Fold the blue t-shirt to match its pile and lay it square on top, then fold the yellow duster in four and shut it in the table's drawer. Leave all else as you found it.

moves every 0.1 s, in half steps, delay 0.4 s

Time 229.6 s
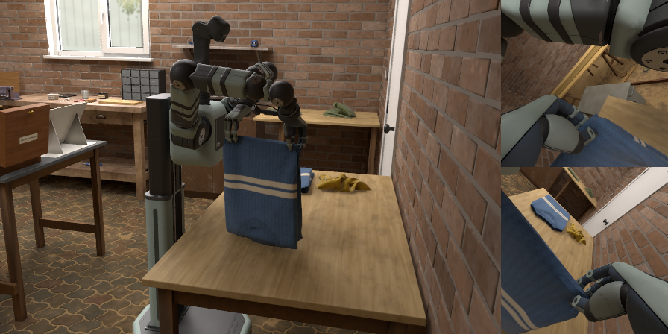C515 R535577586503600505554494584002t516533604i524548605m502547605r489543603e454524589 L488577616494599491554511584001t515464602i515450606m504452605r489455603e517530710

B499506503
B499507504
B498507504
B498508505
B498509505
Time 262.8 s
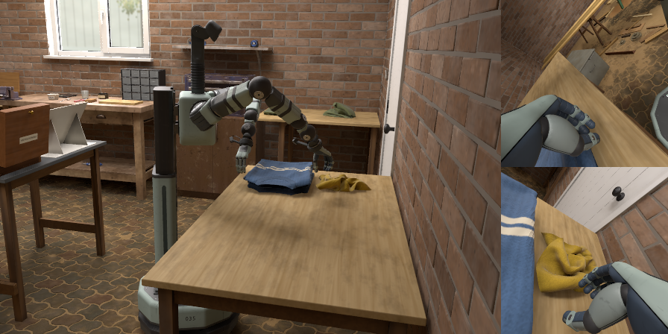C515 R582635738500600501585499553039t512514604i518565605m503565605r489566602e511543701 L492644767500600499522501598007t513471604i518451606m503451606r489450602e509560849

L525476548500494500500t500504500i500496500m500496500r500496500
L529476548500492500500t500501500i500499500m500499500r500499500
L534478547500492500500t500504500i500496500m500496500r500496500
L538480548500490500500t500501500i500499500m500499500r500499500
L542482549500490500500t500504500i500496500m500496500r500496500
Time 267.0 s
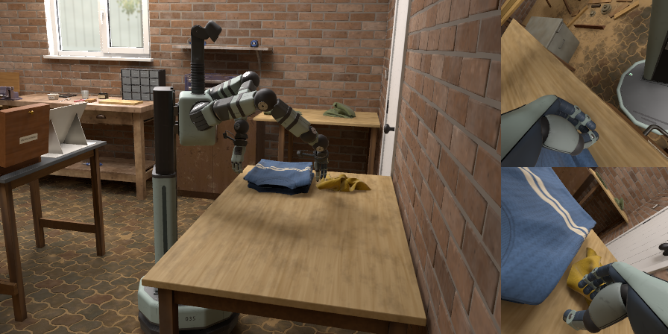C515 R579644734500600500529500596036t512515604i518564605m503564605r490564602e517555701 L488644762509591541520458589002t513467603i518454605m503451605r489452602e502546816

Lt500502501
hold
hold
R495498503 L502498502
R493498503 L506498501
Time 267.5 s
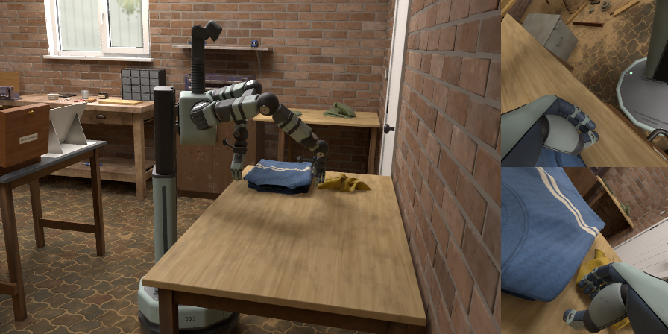C515 R578650735500600500523500597036t512515604i518564605m503564605r490564602e518558702 L488651760509591541520458588003t512468604i518453605m503452605r489452602e505555814

R491496502500498498500 L508498500
R489498504 L510500500
R487498504 L510500500
R489498504 L508498500500502500500
R489498504 L508498500
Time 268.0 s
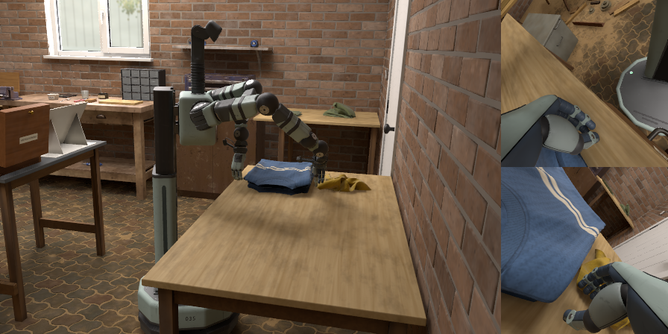C515 R577650735500600500524500597036t512515604i518564605m503564605r490564602e518558702 L489651760509591541520458588003t513469604i518453605m503452605r489452602e505555814

R489498504 L508498500
R489496502 L508498500
R489496502 L508496500
R491496504 L508494500
R491498504 L508492500
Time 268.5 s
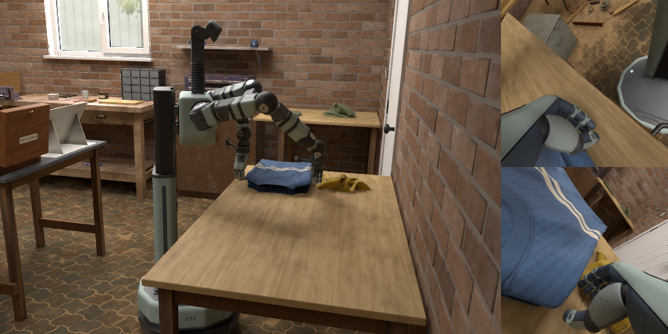C515 R575650735500600500523500597036t512515604i518564605m503564605r490564602e517557701 L492651760510591541521458588003t513469604i518453605m503452605r489452602e505555814

R491498502 L508492500
R491498502 L508492500
R491498502 L509492498r500499500
R491498502 L509494498
R491496502 L508494500
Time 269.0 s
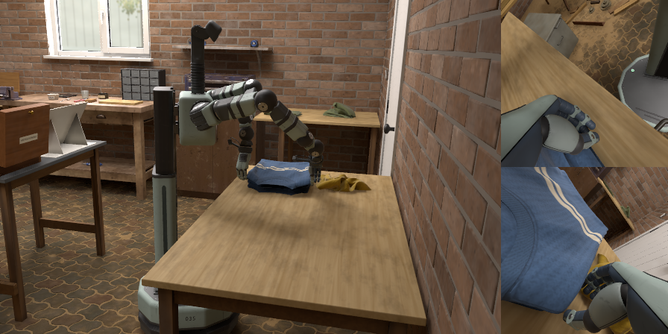C515 R573649736500600500523500597036t512515604i518564605m503564605r490564602e517555701 L495650759509591541521458588003t513469604i518453605m503452605r489452602e505554815

R491496504 L506496501
R491496504 L506496501
L504496501
R496498501
hold
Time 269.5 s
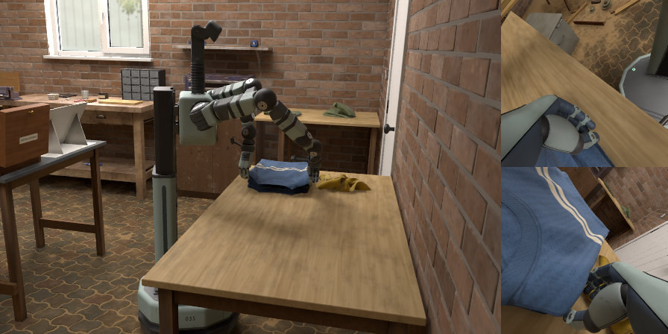C515 R571649736500600500523500597036t512515604i518564605m503564605r490564602e516554700 L498649758509591541521458588003t513469605i518453605m503452605r489452602e504553815

hold
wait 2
R508498500498500500500 L483500505
R519498498 L468502508
R525496497 L463500511e503504505
R525494495 L463500511498498500500i500499501
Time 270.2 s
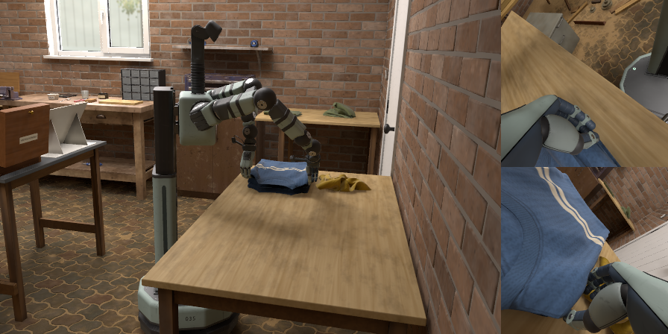C515 R570649736500600500523500597036t512515604i518564605m503564605r490564602e516553700 L499648758509591541521458588003t513469605i518453605m503452605r489452602e504553815

R521494496 L473498511496498499500
R516492499500502500500 L487492514494500501500t500502500i500498500m500498500r500499500
R510486502500506500500 L498480522489498502500
R507478503500510500500 L506468532483498503500t500501500m500499500
R507470505500514500500 L510456543479498504500t500503500i500497500m500498500r500497500
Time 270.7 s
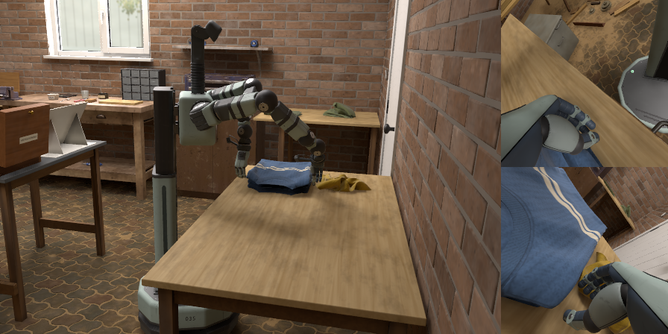C515 R576649735500600499523500597036t512515604i518564605m503564605r490564602e517556702 L492648760509591541521458589004t513469605i518453605m503452605r489451602e505553816

R505468505500516500500 L513450551477498506500t500502500i500498500r500498500
R505468507500518500500 L514454556478496506500t500504500i500496500m500496500r500496500
R503472505500518500500 L516460556483496505500t500501500i500499500m500499500r500499500
R501476504500516500500 L518468552487496504500t500504500i500497500m500496500r500496500e486504593
R499480504500514500500 L521474549489496502500t500501500i500499500m500499500r500499500
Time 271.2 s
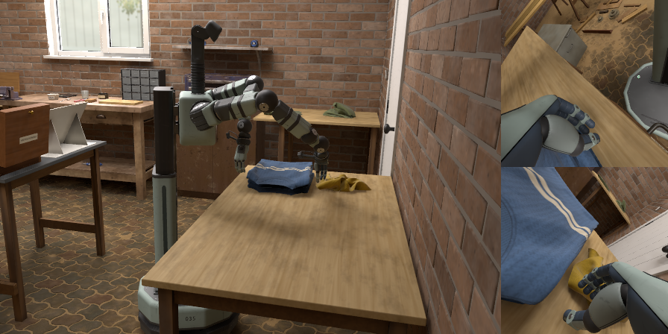C515 R580644735500600500529500596036t512515604i518564605m503564605r490564602e517555702 L492642766507595529520470593008t512471605i518450605m503450605r489450602e507550831

R501482504498514498500 L523478547489494502500t500504500i500496500m500496500r500496500
R501482504498512500500e493492497 L527480548492494500500t500501500i500499500m500499500r500499500
R501480504500512500500e494494497 L529480550492494500500t500504500i500496500m500496500r500496500
R499482504500514500500e494492499 L533480549492494500500t500501500i500499500m500499500r500499500
R499484504500512500500e496490501 L538482548494492501500t500504500i500496500m500496500r500497500
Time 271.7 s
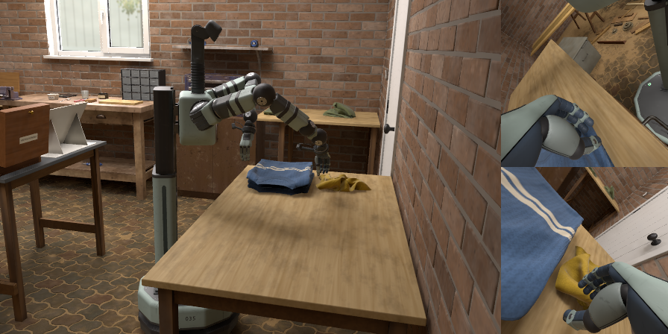C515 R581638736500600500544500590036t512515604i518564605m503564605r490564602e515549701 L497632780503599514517486597016t512475605i518447605m503446605r489446602e504549858

R499484504500512500500 L538484546494492501500t500501500i500499500m500499500r500499500
R499486504500512500500 L538486544494492501500t501504500i500497500m500497500r500497500
R499488504500510500500 L541488542496492501500t501501500i500499500m500499500r500499500
R499490504500510500500 L541488541496492499500t500503500i500497500m500497500r500497500
R500490502500510498500 L541490539496492499500t500501500i500499500m500499500r500499500
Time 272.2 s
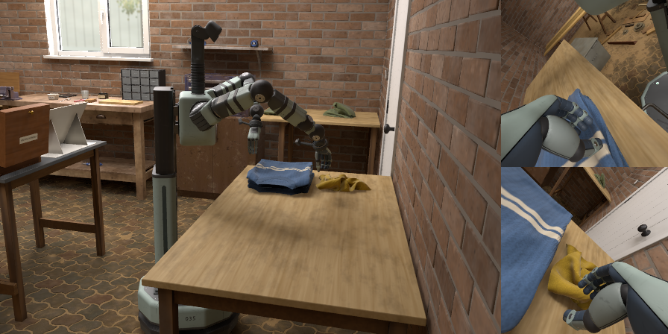C515 R582633737500600500554500584036t512515604i518564605m503564605r490564602e512546700 L506627793501600506511494599023t512478604i518443605m503443605r489442602e495550876

R500492502500508498500 L538492536498494500500t500503500i500498500m500498500r500498500
R498494502500506500500 L536494533498494500500t500502500
R498494502500506500500 L535496529500492500500t500502500i500498500m500498500r500498500
R498496502500506500500 L532496526500494500500e499510506
R498498502500506500500 L528496524500494498500t500501500
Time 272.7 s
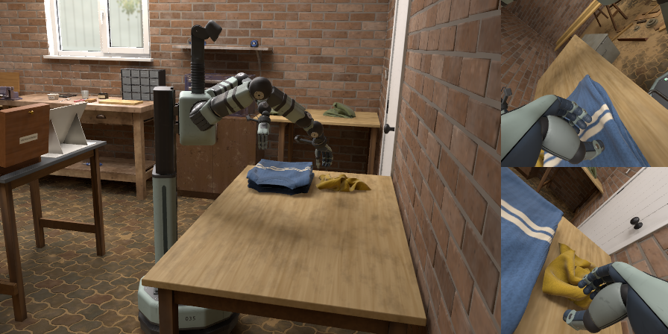C515 R582631738500600500563500578036t512515604i518564605m503564605r490564602e511543700 L518624804500600501504499600029t513482604i518439605m503439605r489439602e489551885

L521498520
R498496502 L512498511500498500500
hold
hold
L496500499
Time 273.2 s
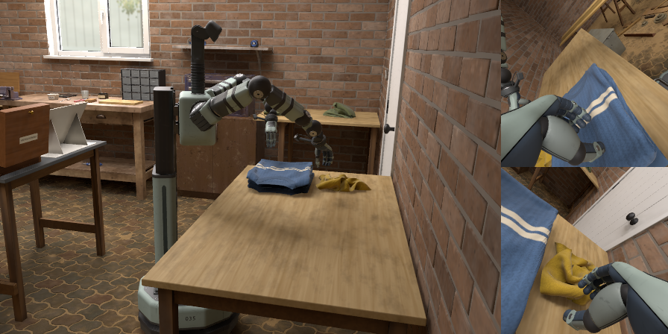C515 R583630738500600500567500574036t512515604i518564605m503564605r490564602e510542700 L527623812500600501498499600034t512484604i518437605m503437605r489437602e487553887

hold
hold
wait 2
L496500499
hold
hold
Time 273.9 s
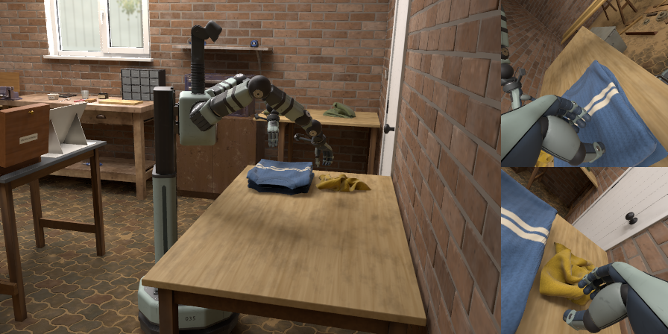C515 R583630738500600500568500574036t512515604i518564605m503564605r490564602e510542700 L529623813500600501497499600034t512484604i518437605m503437605r489437602e487553887

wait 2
B501499500
B502499499
B503498499
B503497499
B504496499
B505496498
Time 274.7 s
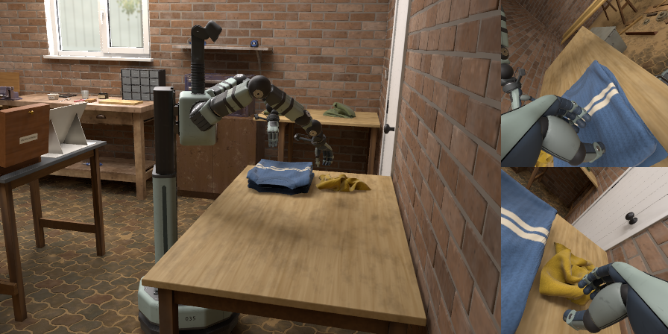C515 R583629738500600500568500574036t512515604i518564605m503564605r490564602e510542700 L529623813500600501497499600034t512484604i518437605m503437605r489437602e488553887

B506495498
B507494498
B508493498
B509493497
L498498500 B509493497
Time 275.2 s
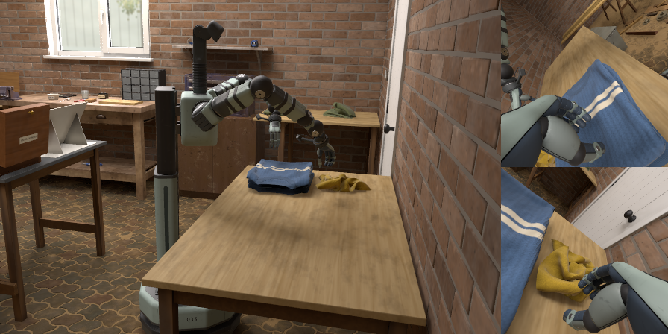C515 R585630736500600500568500573036t512515604i518564605m503564605r490564602e512542699 L532623811500600501497499600034t512484604i518437605m503437605r489437602e490553886

B510492497
B510491497
B511491496
B511491496
B512490496
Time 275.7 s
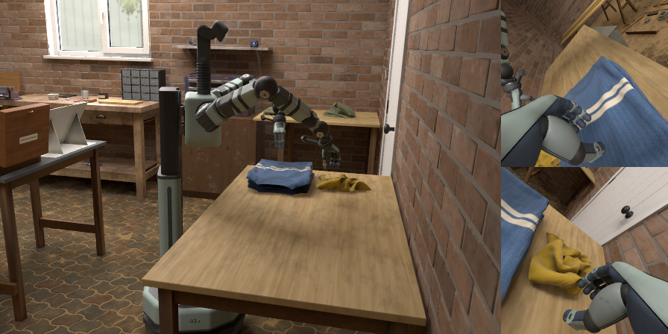C515 R590630731500600500569500573036t512515604i518564605m503564605r490564602e516542695 L537623807500600501498499600034t512484604i518437605m503437605r489437602e496553882

B512490497
B512490496
B512490496
B513489496
B513489496
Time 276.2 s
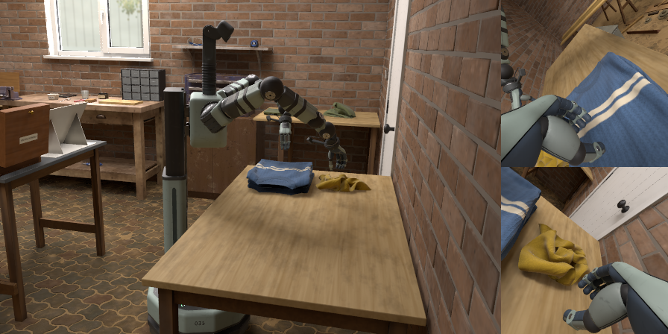C515 R596630725500600500570500572036t512515604i518564605m503564605r490564602e522542689 L544623801500600501500499600034t512484604i518437605m503437605r489437602e504553877

B513489496
B513489496
B513489496
B513489495
B513490496
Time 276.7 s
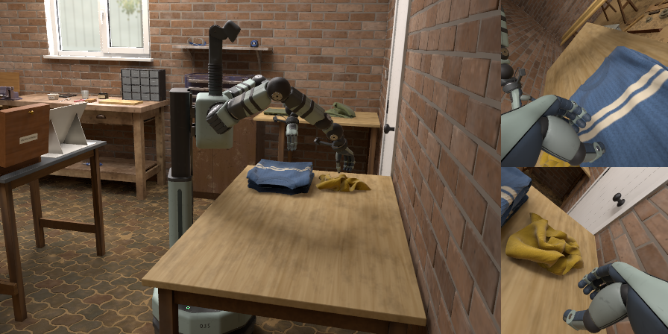C515 R602630717500600500571500570036t512515604i518564605m503564605r490564602e528542683 L552623794500600501501499600034t512484604i518437605m503437605r489437602e513553871

B513490496
B512490496
B512490496
B511490496
B511491497
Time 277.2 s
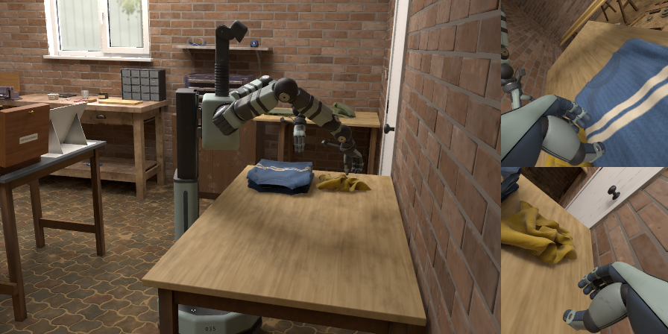C515 R609630710500600500572500569036t512515604i518564605m503564605r490564602e534542677 L560623788500600501503499600034t512484604i518437605m503437605r489437602e522553865

B510492497
B510492497
B509492497
B509493497
B508494497
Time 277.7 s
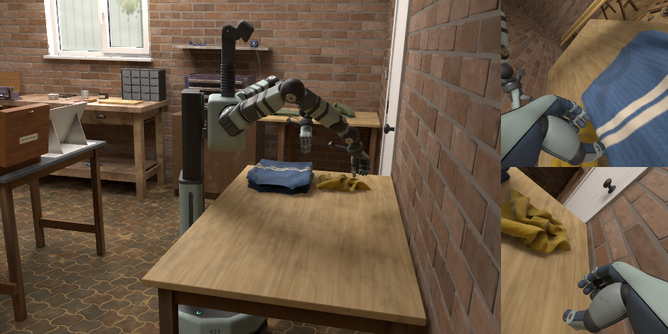C515 R615630703500600500573500568036t512515604i518564605m503564605r490564602e539542671 L567623781500600501504499600034t512484604i518437605m503437605r489437602e531553859

B507494498
B506494498
B505495498
B504496499
B504497499
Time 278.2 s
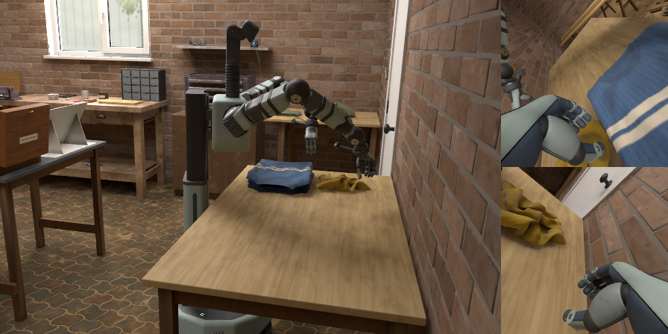C515 R620630698500600500574500568036t512515604i518564605m503564605r490564602e544542666 L573623777500600501505499600034t512484604i518437605m503437605r489437602e537553855

B503498499
B502499499
hold
hold
hold
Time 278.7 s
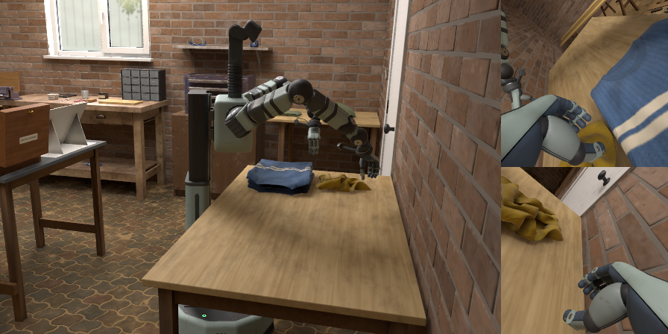C515 R622630695500600500574500567036t512515604i518564605m503564605r490564602e546542664 L575623774500600501506499600034t512484604i518437605m503437605r489437602e540553852

R500498510500502500500 L509500506500496500500
R502500519500504500500 L524500513500492500500t500501500i500499500m500499500r500499500
R503500527500504500500 L533502519500488500500
R504500531500504500500 L537504521500486500500
R506502534500506500500 L543504522498484500500
